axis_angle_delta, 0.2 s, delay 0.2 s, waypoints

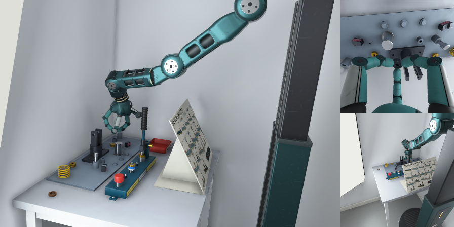R 601 -63 120, 25 5 -97, 56 81 18, 19, tips 0 -18 137, 16 9 136, -14 8 137. Base. Camera 53 1152 563, 23 -94 -25, -96 -25 8

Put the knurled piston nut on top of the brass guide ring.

position: -2.6 4.3 0.2; rotation: 0.03 0.03 -1.00 33.6; gripper: 0.4; thumb: 0.0 0.3 -0.2; index: -1.0 -0.5 -0.7; middle: 1.1 -0.5 -0.9
base: 0.1 0.0 0.0
